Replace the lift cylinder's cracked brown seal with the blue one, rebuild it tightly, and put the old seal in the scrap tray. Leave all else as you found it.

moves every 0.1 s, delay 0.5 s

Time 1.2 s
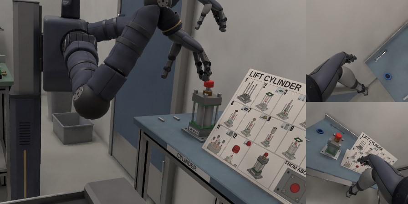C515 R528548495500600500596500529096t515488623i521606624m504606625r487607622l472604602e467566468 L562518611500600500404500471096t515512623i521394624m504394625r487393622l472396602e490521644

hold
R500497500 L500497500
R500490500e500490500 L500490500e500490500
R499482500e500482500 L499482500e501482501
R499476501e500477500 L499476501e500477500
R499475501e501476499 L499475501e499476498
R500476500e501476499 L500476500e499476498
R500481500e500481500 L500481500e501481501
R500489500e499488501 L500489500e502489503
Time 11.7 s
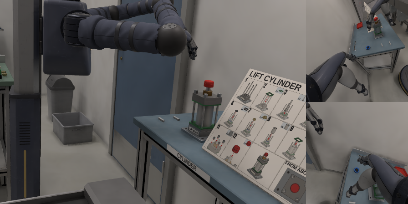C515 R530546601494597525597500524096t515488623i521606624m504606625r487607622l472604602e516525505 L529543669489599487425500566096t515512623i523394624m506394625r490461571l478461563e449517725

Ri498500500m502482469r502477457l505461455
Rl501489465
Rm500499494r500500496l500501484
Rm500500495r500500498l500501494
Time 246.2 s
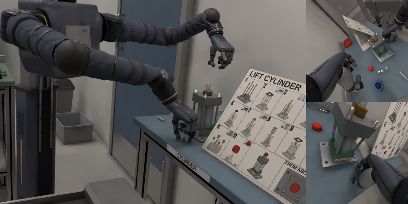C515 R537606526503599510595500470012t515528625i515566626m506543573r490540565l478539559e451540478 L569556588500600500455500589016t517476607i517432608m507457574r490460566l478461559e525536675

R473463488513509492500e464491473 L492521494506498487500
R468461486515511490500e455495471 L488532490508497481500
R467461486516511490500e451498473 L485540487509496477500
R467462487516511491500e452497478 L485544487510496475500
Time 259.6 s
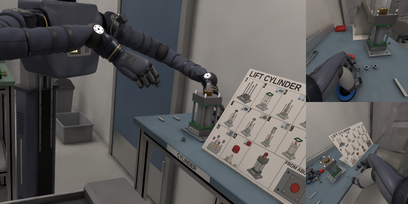C515 R505559512548571552573500432012t515528625i515566626m506543574r490540566l479539559e400534454 L565610583460582458437509577002t518466606i519443608m506456565r490458558l478459553e517556678

Lm500500502l500500502
Lr500500501
hold
Lm500500501r500501501
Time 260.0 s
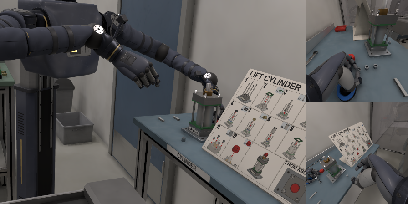C515 R505559512548571552573500432012t515528625i515566626m506543574r490540566l479539559e400534454 L565610583460582458437509577002t519466606i518443608m506456567r490459560l478459554e517556678

Lt499500500i501502499r500500501
Li500501500r500499500
Lt500501500i500499500m500500499r500499499
Lt500502500i500498500r500500499
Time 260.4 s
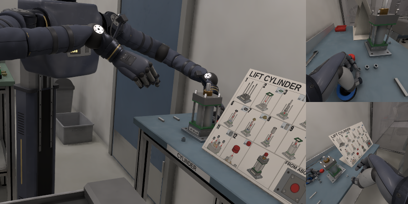C515 R505559512548571552573500432012t515528625i515566626m506543574r490540566l479539559e400534454 L565610583460582458437509577002t519466606i518443609m507456570r490459562l479460556e517556678

Lt499504500i499496500
Lt499505500i499495500
Lt498509501i499492500m500500502r500500502l500500501
Lt497509501i499494499m500501503r500501503l500500502
Lt497508501m500500504
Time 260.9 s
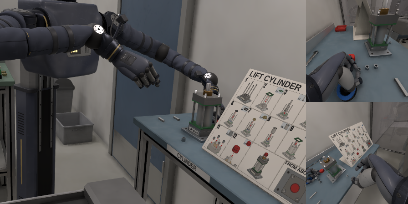C515 R505559512548571552573500432012t515528625i515566626m506543574r490540566l479539559e400534454 L565611583461582458437509577003t519467606i518442609m507456569r490458562l479460556e517556678

Lt496506500r500500502
Lt496504501m500499502r500500502l500501501
Lt496503500
L499502501
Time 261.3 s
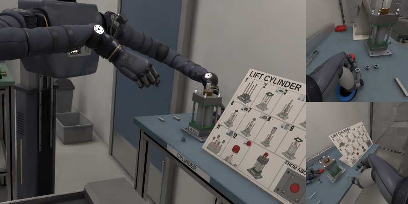C515 R505559512548571552573500432012t515528625i515566626m506543574r490540566l479539559e400534454 L565610583460582458437509577014t519474606i517434608m507457571r490459563l478460557e517556678

L499499501t496502500
L500493501501501498500
L500482501506501491500t498500500
L500473500511502484500t500499501
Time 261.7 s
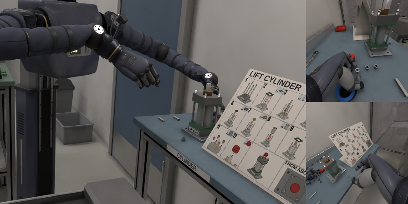C515 R505559512548571552573500432012t515528625i515566626m506543574r490540566l479539559e400534454 L565610583460582458437509577017t518477606i517433608m507456574r490460566l478461559e517556678

L498468499514503478500t503496501
L498468499516504476500t503496500
L500472499514503478500
L501479500511502482500t501498500
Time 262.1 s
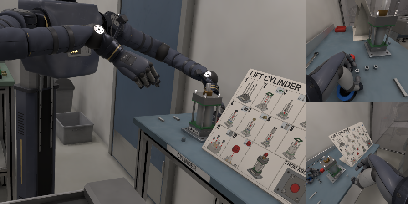C515 R505559512548571552573500432012t515528625i515566626m506543574r490540566l479539559e400534454 L565608583462584461438509578019t514478606i517433608m507456574r490460566l478461559e517555679

L500487500507502489500
L500493500504501494500
L500497500
hold
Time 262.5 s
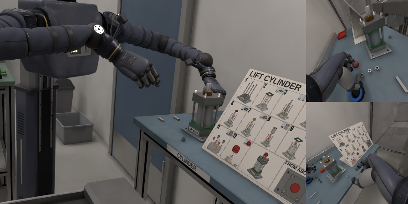C515 R505559512548571552573500432012t515528625i515566626m506543574r490540566l479539559e400534454 L566594584494599485445509583015t517474606i517433608m507456574r490460566l478461559e519544682

hold
hold
hold
Lt500501501i500499502m500500501
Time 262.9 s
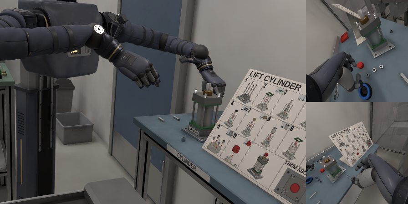C515 R505559512548571552573500432012t515528625i515566626m506543574r490540566l479539559e400534454 L567591584505600492447509584014t517473606i517433608m507456574r490460566l478461559e519543682

Lt501506509i500491511m499500512
Lt500520517i502477517m498491532
Lt499531516i502468513m499463547
Lt500530507i505473504m501441537
Lt498520499i506486499m502454517
Li504495499m501472502
Lt498504499i502498500m500489499
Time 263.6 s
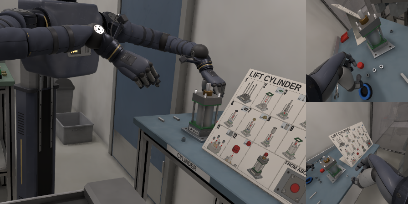C515 R505559512548571552573500432012t515528625i515566626m506543574r490540566l479539559e400534454 L567590584504600492447509584027t518480616i517422620m506456588r490460566l478461559e519543682

hold
Lm500497500
hold
hold
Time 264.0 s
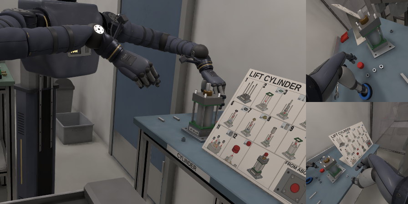C515 R505559512548571552573500432012t515528625i515566626m506543574r490540566l479539559e400534454 L567590584504600492447509584096t516511623i523395624m506400625r490460566l478461559e519543682

L500486500502500500500t500493502i500502501m500503500
L500470499503500501500i500505501m500505500
L499457496504500502500m500505500
L497453491505501503500i500502500m500501500e514490482
L493459477504502503500t500498500m500501500r500500499
